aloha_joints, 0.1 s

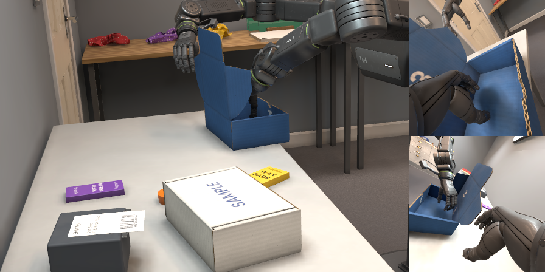R joints 100 65 -99 82 139 -62 -51, 548 -284 954, -3 30 -95, 51 83 24, 52, tips 12 7 104, 17 72 105, 3 72 105, -10 73 102, -23 72 91. L joints 105 21 -117 106 61 -29 53, 494 -69 847, 6 -10 -99, -57 81 -12, 48, tips 13 -9 104, 17 -70 105, 3 -70 105, -11 -70 102, -23 -72 91. Torso joints 609. Base. Camera 1042 1357 1270, -28 -91 -29, -95 32 -7
[1.825, 0.358, -2.049, 1.848, 1.062, -0.513, 0.917, 0.60, 0.013, -0.009, 0.104, 0.017, -0.070, 0.105, 0.003, -0.070, 0.105, -0.011, -0.070, 0.102, -0.023, -0.072, 0.091, 1.748, 1.137, -1.727, 1.428, 2.434, -1.082, -0.895, 0.65, 0.012, 0.007, 0.104, 0.017, 0.072, 0.105, 0.003, 0.072, 0.105, -0.010, 0.073, 0.102, -0.023, 0.072, 0.091, 0.609, 0.000, 0.000, 0.000]

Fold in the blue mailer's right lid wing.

[1.751, 0.357, -2.044, 1.834, 0.960, -0.519, 0.957, 0.60, 0.013, -0.009, 0.104, 0.017, -0.070, 0.105, 0.003, -0.070, 0.105, -0.011, -0.070, 0.102, -0.023, -0.072, 0.091, 1.743, 1.061, -1.728, 1.390, 2.425, -1.043, -0.873, 0.66, 0.012, 0.006, 0.104, 0.017, 0.072, 0.105, 0.003, 0.072, 0.105, -0.010, 0.073, 0.102, -0.023, 0.072, 0.091, 0.609, 0.000, 0.000, 0.000]
